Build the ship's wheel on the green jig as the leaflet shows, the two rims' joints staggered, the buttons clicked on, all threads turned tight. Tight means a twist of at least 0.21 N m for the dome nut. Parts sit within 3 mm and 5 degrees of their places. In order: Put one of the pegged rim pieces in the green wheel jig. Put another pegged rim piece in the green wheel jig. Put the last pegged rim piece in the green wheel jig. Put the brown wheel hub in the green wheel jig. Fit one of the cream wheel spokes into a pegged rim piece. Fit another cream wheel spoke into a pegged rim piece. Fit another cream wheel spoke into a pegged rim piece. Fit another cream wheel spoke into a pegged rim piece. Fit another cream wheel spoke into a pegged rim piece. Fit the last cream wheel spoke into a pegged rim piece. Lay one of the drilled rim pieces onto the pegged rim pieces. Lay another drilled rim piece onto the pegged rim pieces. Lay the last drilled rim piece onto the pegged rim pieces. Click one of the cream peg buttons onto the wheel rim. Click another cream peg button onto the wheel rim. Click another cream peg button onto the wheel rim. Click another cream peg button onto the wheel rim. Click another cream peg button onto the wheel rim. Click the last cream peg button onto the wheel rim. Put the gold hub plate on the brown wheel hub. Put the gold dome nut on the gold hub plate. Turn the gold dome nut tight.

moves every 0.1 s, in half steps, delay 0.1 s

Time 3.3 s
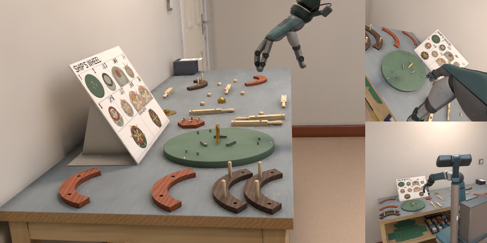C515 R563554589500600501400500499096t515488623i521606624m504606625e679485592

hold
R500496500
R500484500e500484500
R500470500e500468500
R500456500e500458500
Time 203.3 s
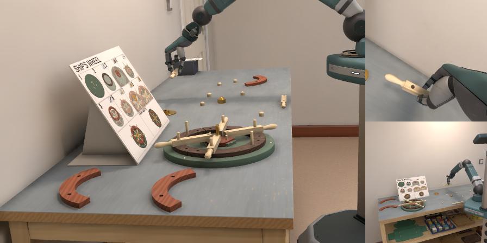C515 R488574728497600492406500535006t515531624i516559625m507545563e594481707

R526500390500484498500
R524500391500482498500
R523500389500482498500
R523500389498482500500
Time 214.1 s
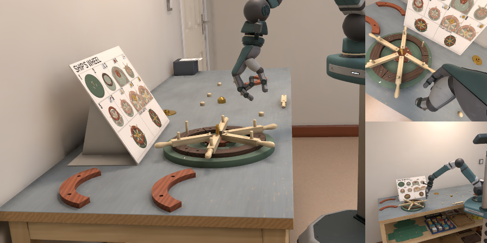C515 R548574602541584464419552528018t515524625i516570626m506543574e612472661

R536502594510558475500
R536502594513558476500
R538502592513556476500
R537500590513556478500
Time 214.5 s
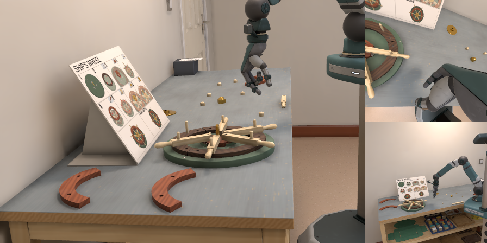C515 R556574621537580453448560561018t515524625i516570626m506543574e617467669

R537500588515558480500
R539502587515558480500
R538502583517558479500
R539500581518558481500
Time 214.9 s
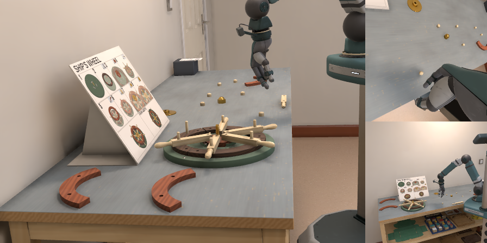C515 R563574640528581448487557581018t515524625i516570626m506543574e620463675

R539500579520558481500
R539500579520556481500
R538500575520556481500
R537500573522556482500
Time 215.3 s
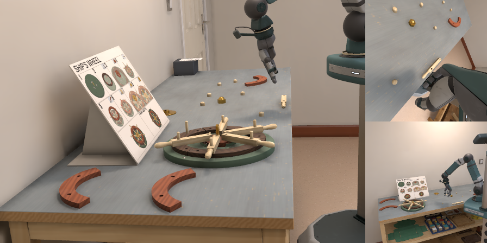C515 R570574658517585449529545585018t515524625i516570626m506543574e623461681

R535500572522556482500
R535500572524556481500
R534500570524556481500
R532500568524556481500
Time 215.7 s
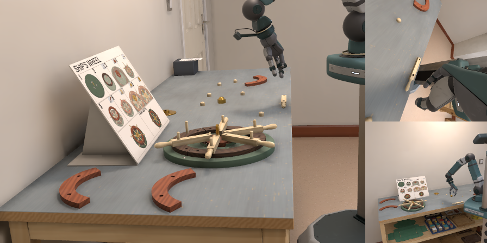C515 R577574674509590458566526570018t515524625i516570626m506543574e624460686

R529500567524556481500
R528514563524552481500
R526538555520546482500
R518556539515532486500
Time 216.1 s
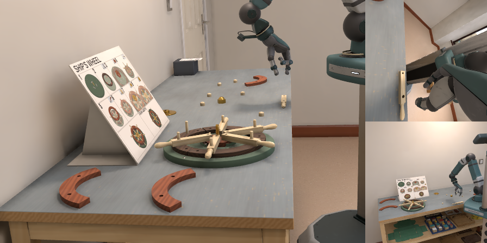C515 R584577690507596472592504538018t515524625i516570626m506543574e618462692

R508564516509516494500
R502554501
R501536498
R500520498
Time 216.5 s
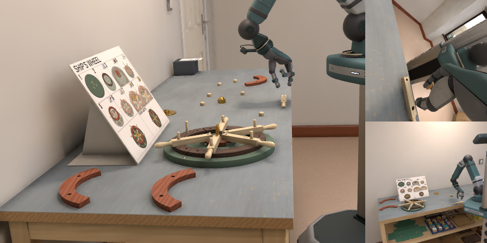C515 R585588693508597475595500532018t515524625i516570626m506543574e611466693

R500512498
R500506498500500500500
R500502500
hold
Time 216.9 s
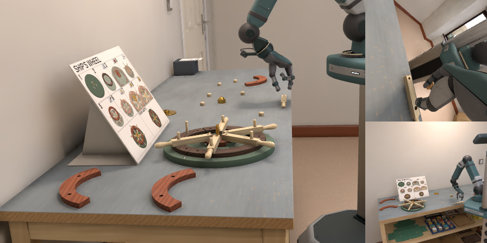C515 R585590693508597475595500532018t515524625i516570626m506543574e608467692

hold
hold
R500522500t500499500i500501500
R500544500
R498546500
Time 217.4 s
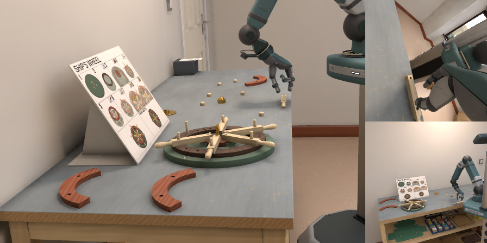C515 R585593693508597475595500532019t515523625i516571626m506543574e607468693

R498532500
R500520500
R500514500i499500500
R500510500
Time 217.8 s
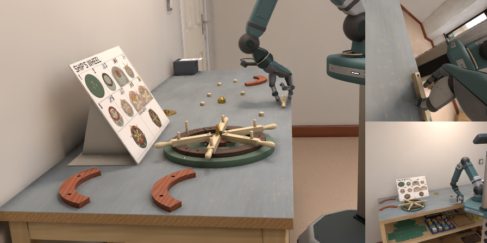C515 R585600693508597475595500532020t515523625i516571626m506543575e602472693

hold
hold
R500500500
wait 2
Rt500505500i500494500
hold
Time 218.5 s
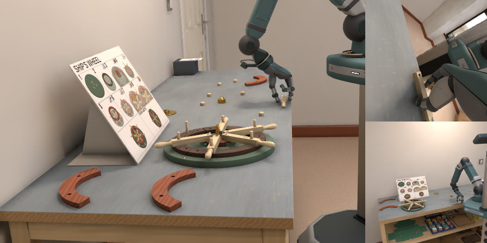C515 R585601693508597475595500532020t515523625i515571626m506543574e601473693

Rt500505500i500494500
Rt500505500i501494500
Rt500505500i501494500
Rt499502500i500496500
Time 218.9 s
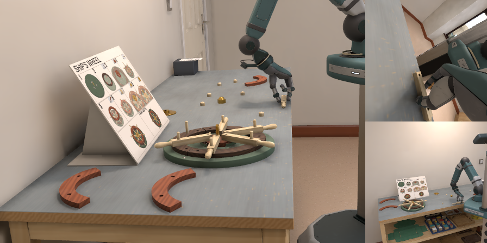C515 R585601693508597475595500532011t515528625i515565626m506543574e601473693

Rt500506498i501493498m500500499
Rt501512496i502487495m500500497
Rt502517494i503483493
Ri502486495m500500497
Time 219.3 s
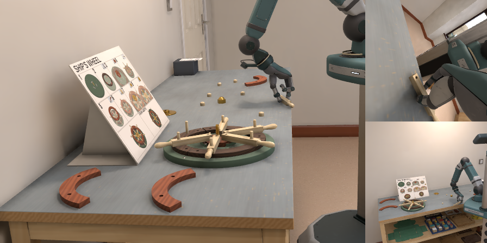C515 R585601693508597475595500532006t515531624i516560625m507544573e601473693

R500480500t502516495m500500497
R500444500m500500497
R500414498500498500500i502486495m500500497
R499398494499496502500m500500497
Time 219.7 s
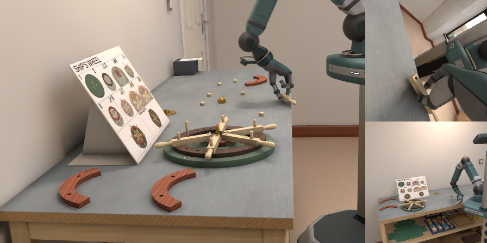C515 R585595693508597475595500532005t515532624i516560625m507544570e605470693

R488406485491484506500
R473428468482466511500m500500497
R462456454477454514500
R458482449473448517500m500500497
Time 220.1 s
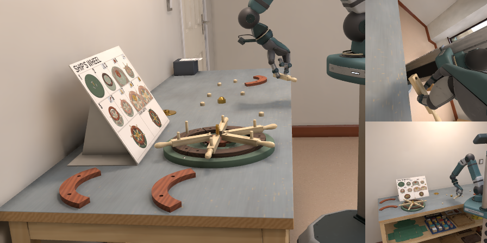C515 R582577689506595470590507543005t515532624i516560625m507544567e619462691

R456496449473446517500
R456502449473446517500
R454502448476446519500m500501498
R454502448476446519500
